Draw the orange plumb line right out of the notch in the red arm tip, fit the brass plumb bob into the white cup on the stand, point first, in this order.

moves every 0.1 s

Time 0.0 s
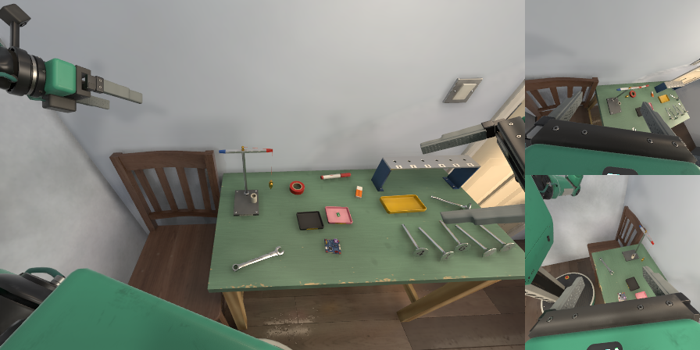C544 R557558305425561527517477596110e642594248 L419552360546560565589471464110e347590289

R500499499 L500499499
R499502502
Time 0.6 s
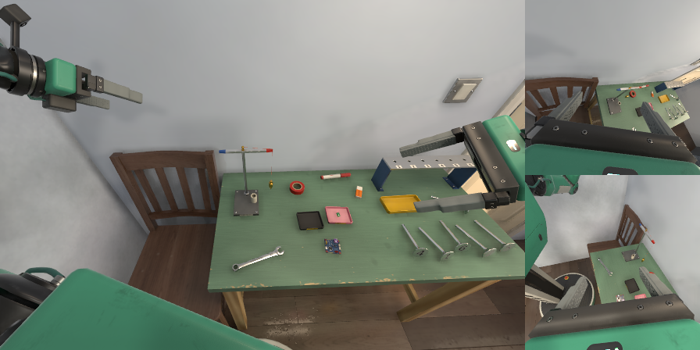C544 R554565313424560525515479597098e639598252 L419552360546561565589471464110e347590289

R488528533498498501494
R487530536497498501500
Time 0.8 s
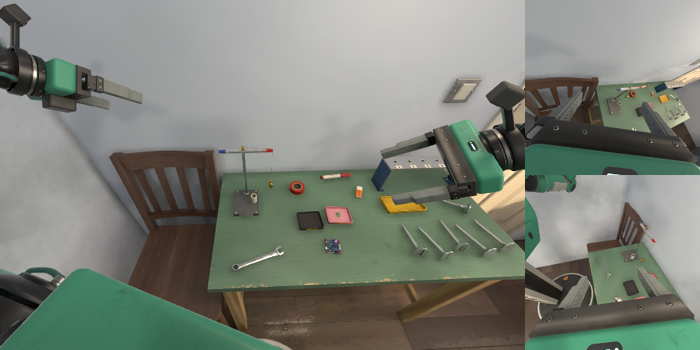C544 R552570319423560523514481597092e636601256 L419552360546561565589471464110e347590289

R487532537497497501494
R487532538498497501500
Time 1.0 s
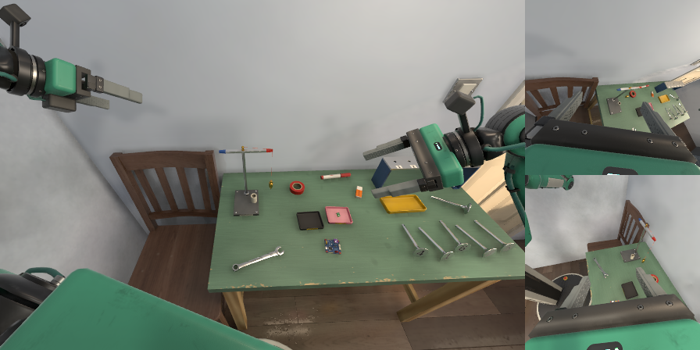C545 R548579330422560518511484598086e632605260 L419552360546561565589471464110e347590289

R487531537498498500494 L501499498
R487531536497498500500
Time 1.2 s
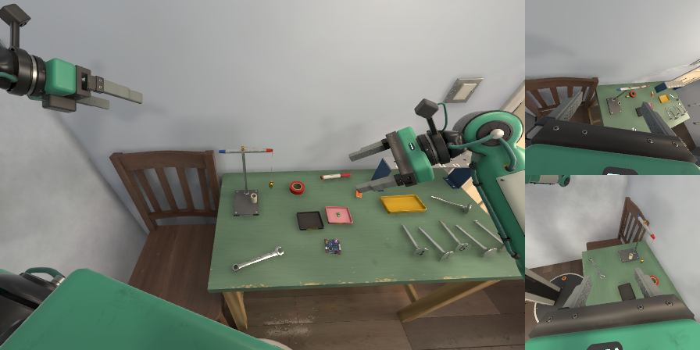C545 R545586338422560515509486599080e627607264 L419552360546561565589471464110e347590289

R487531537497498501494
R488531538498498501500
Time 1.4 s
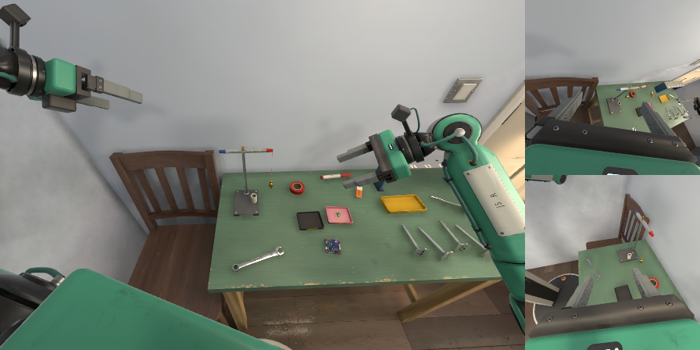C545 R543591344421560513507489599074e623609269 L419552360546561565589471464110e347590289

R488531538498498501494
R488531537498498501500
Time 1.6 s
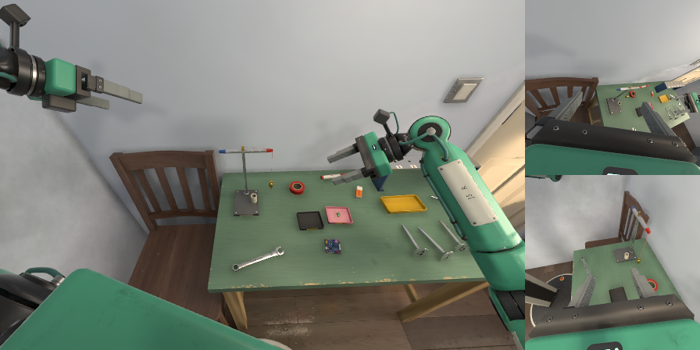C545 R539600355420559509505491599068e618611273 L419552360546561565589471464110e347590288

R487531538498498501494
R487530537498498500500
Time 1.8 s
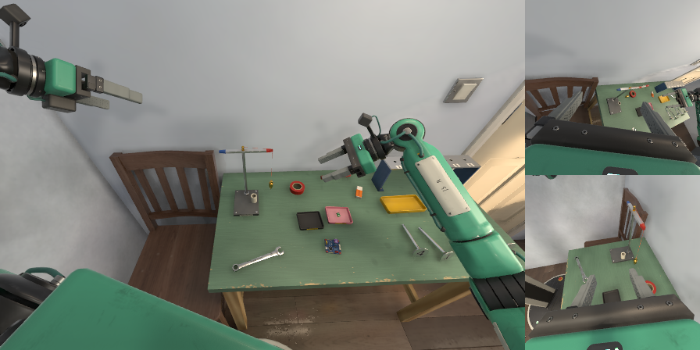C545 R536608363419559506503493600062e612611279 L419552360546561565589471464110e347590288

R488530537497498500494
R488531538497498501500
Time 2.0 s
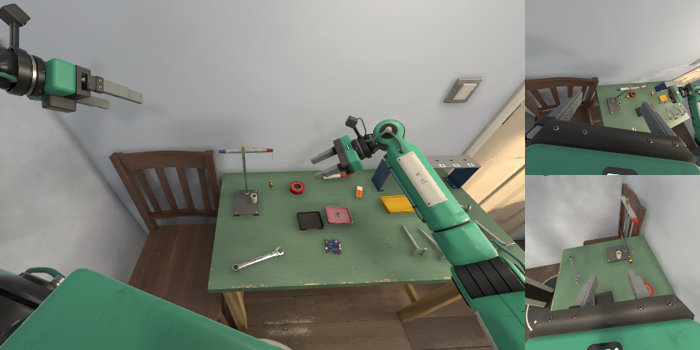C545 R533615372419559503500496600056e606610284 L419552360546561565589471464110e347590288

R487531536498499501494
R485531533499499500500
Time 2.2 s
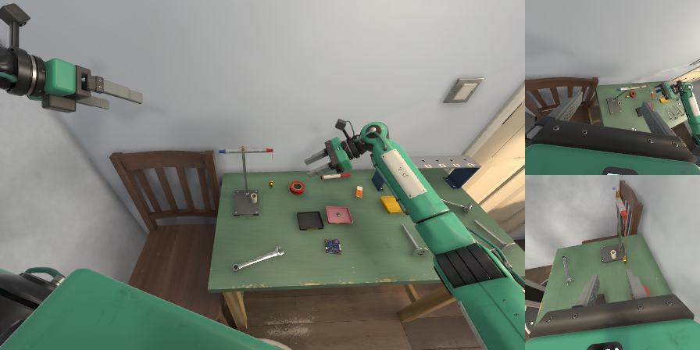C545 R530622380419558500499498600050e599609290 L419552360546561565589471464110e347590288

R483531528499499500496
R482530521499499500500
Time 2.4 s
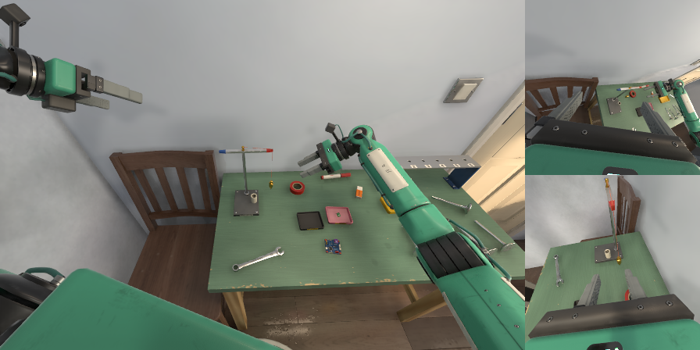C545 R527627384418558499498499600046e591607295 L419552360546561565589471464110e347590288

R481530515499500500497
R481528509500500500500
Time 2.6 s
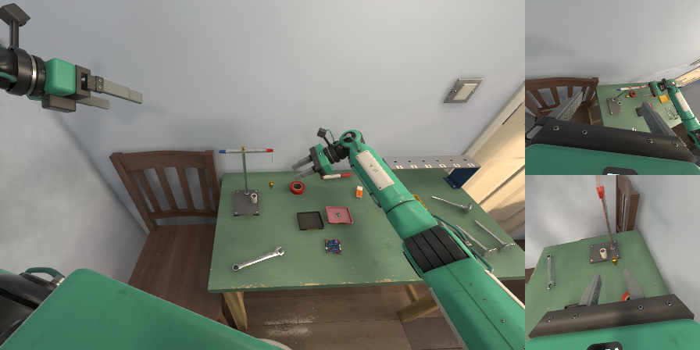C545 R521636388418558497497500600043e585606298 L419552360546561565589471464110e348590288

R481525504
R485519501
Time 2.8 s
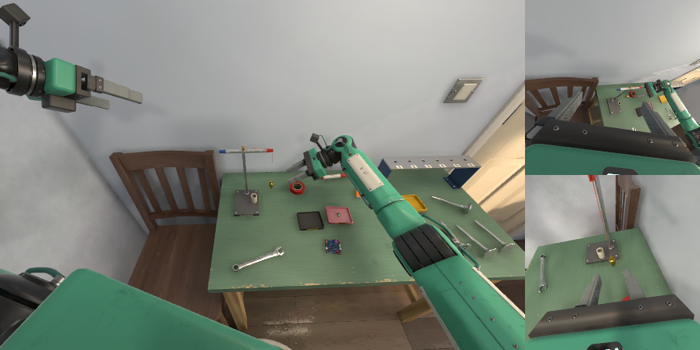C545 R518640389418557497497500600043e580607299 L419552360546561565589471464110e348590288

R489514499
R494507499
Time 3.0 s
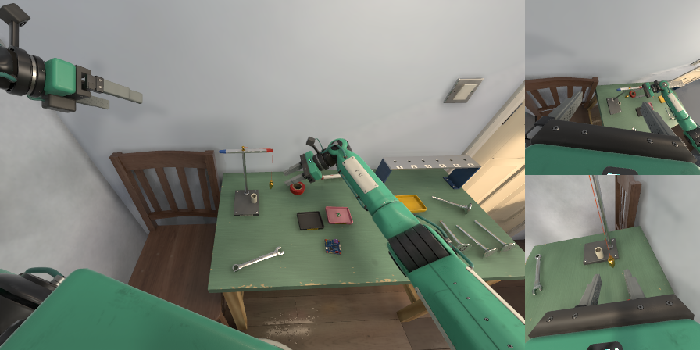C545 R515644389418558498497500600043e578607299 L419552360546561565589471464110e348590288

R498502499500500500500
hold
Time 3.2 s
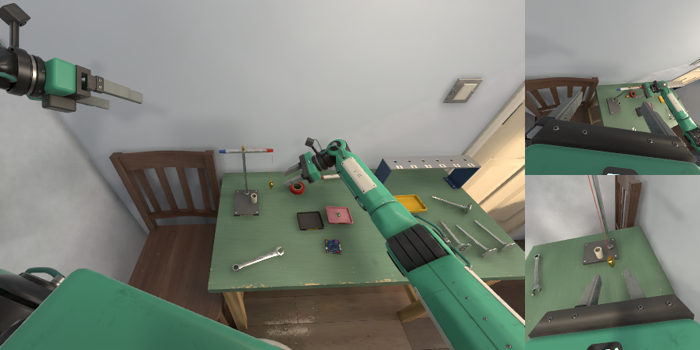C545 R515645390418558498497500600043e577607299 L419552360546561565589471464110e348590288

hold
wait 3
R501498497
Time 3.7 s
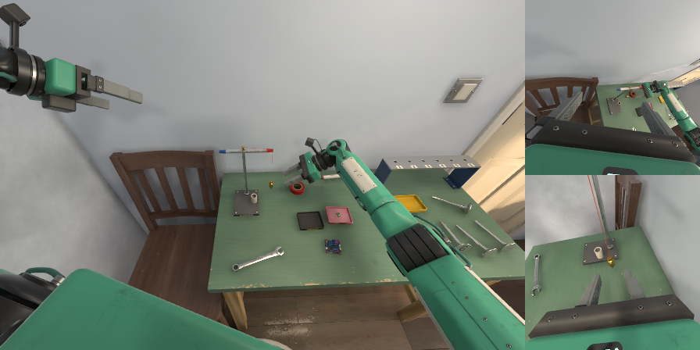C545 R515645390418558498497500600043e577607299 L419552360546561565589471464110e348590288

hold
hold
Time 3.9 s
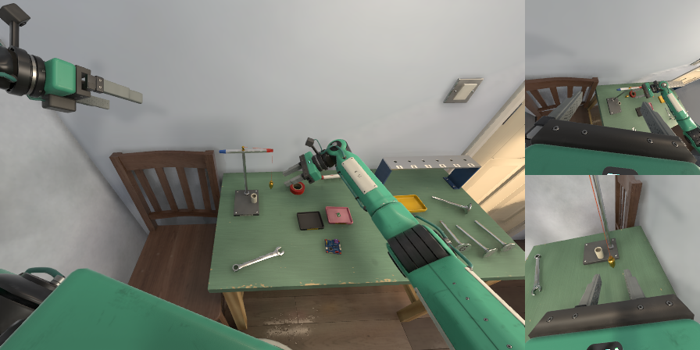C545 R515644389418558498497500600043e578608299 L419552360546561565589471464110e348590288

R500499498500500500496
R494500498
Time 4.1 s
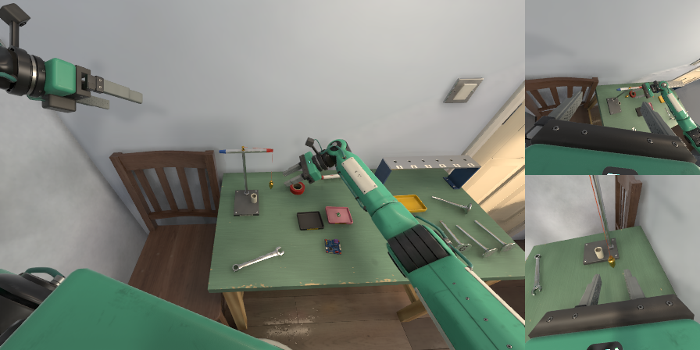C545 R515644389418558498497500600043e578608299 L419552360546561565589471464110e348590288

R488502498500500500496
R484504497
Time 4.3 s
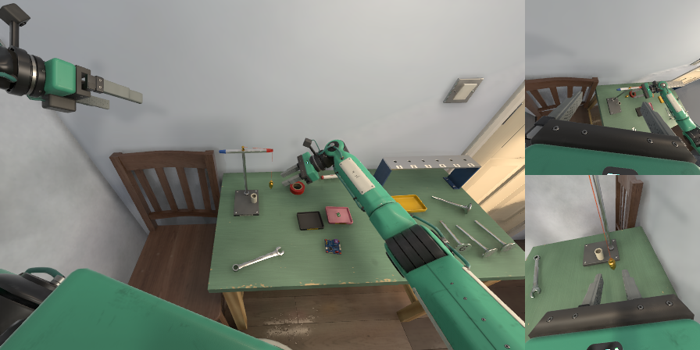C545 R513645389418558497497500600036e576608299 L419552360546561565589471464110e347590288

R482504497500500501497
R480504497
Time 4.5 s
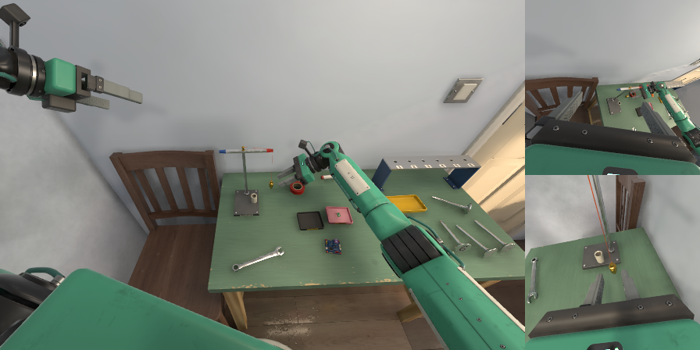C545 R508646389418557497497500600033e574609299 L419552360546561565589471464110e348590288

R481504497
R484503498
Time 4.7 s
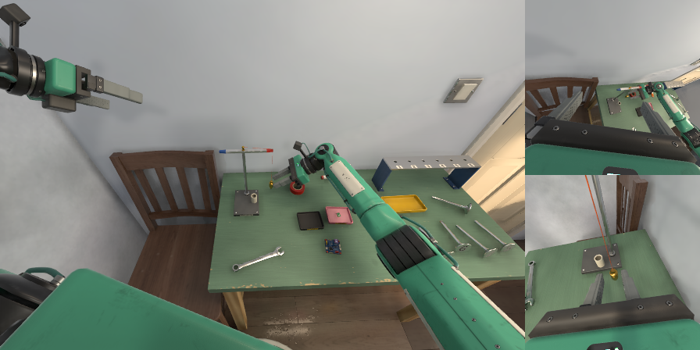C545 R504648388418557497497500600033e572609300 L419552360546561565589471464110e348590288

R489502498
hold
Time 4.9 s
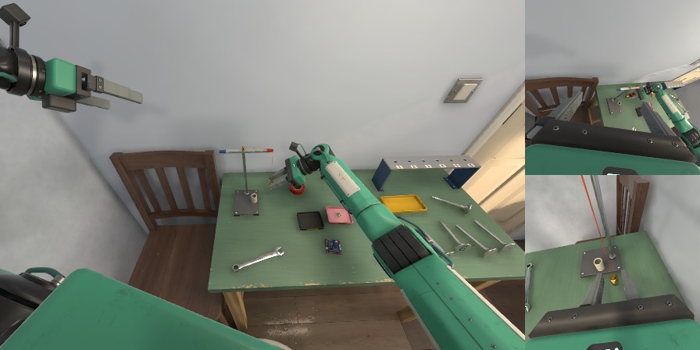C545 R501648388418557497497500600033e570609300 L419552360546561565589471464110e348590288

R499500498500501500497
R501499498500501500467e495502500
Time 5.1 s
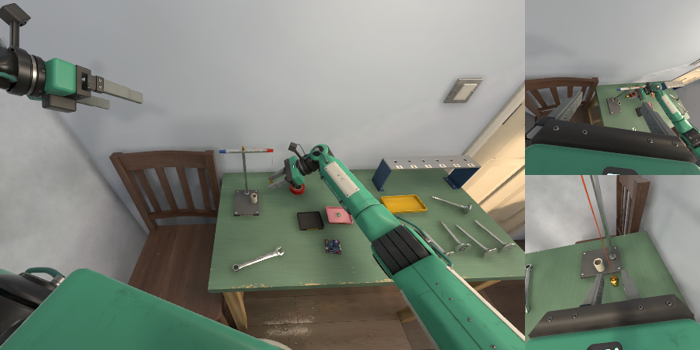C545 R501649388418557498497500600030e570610300 L419552360546561565589471464110e348590288

Re494501501
hold
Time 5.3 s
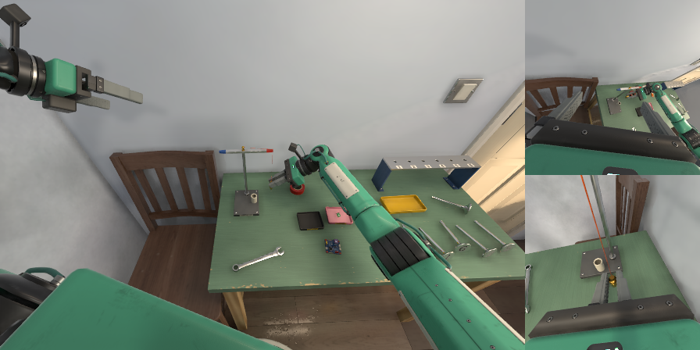C545 R501649388418557498498500600015e569611299 L419552360546561565589471464110e348590288

R500498499
hold
hold
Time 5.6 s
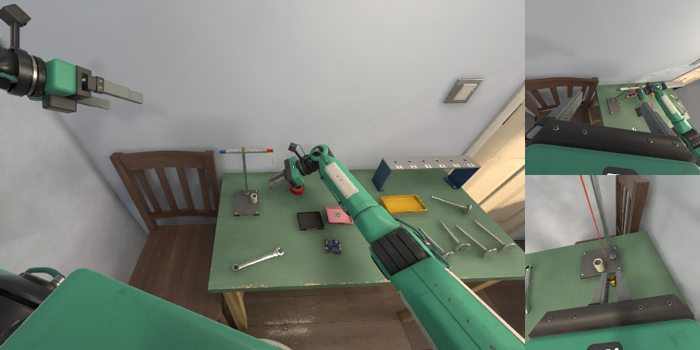C545 R501649388418557498498500600015e569611299 L419552360546561565589471464110e348590288

hold
R507497499
